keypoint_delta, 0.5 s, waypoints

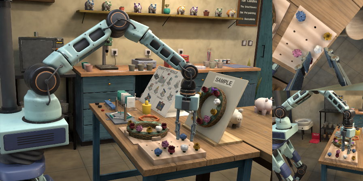R 224 445 1152, 0 100 0, 95 0 -31, 46. Base. Camera 551, 1 21 98, 100 -3 0

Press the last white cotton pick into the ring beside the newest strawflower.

R500542498500500500500500500 B500500500
